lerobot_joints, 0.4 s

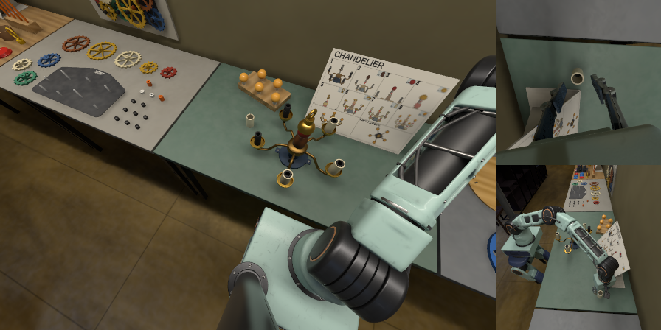R joints 15 63 -33 55 32 70 27, 601 -325 109, 0 1 -100, -95 -32 0, 60. Torso joints 368. Base. Camera -24 161 683, 40 18 -90, 42 -91 0
{"j1.pos": 15.2, "j2.pos": 62.6, "j3.pos": -33.4, "j4.pos": 55.3, "j5.pos": 31.7, "j6.pos": 70.2, "j7.pos": 27.0, "grip.pos": 44, "t1.pos": 367.8, "forward.pos": 0.0, "left.pos": 0.0, "turn_left.pos": 0.0}

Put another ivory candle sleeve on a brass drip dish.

{"j1.pos": 15.4, "j2.pos": 63.7, "j3.pos": -33.0, "j4.pos": 55.1, "j5.pos": 31.9, "j6.pos": 69.1, "j7.pos": 26.8, "grip.pos": 44, "t1.pos": 367.8, "forward.pos": -0.2, "left.pos": -0.2, "turn_left.pos": 0.0}
